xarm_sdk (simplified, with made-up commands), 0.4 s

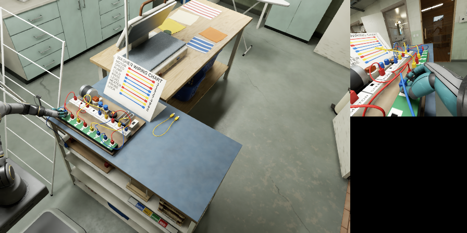R 549 180 972, 83 -6 -56, -3 -100 5, 10, tips 14 29 104, 19 52 105, 3 51 105. Base. Camera -61 -834 2156, 62 28 -73, 52 -84 12
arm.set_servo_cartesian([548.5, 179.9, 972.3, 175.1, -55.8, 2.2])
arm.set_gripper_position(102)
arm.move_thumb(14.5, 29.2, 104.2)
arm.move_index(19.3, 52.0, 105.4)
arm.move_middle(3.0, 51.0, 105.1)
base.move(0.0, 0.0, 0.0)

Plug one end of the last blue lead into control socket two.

arm.set_servo_cartesian([550.7, 185.0, 957.3, 175.3, -55.5, 2.2])
arm.set_gripper_position(0)
arm.move_thumb(17.9, 63.3, 84.5)
arm.move_index(16.6, 27.7, 93.3)
arm.move_middle(3.9, 38.0, 99.4)
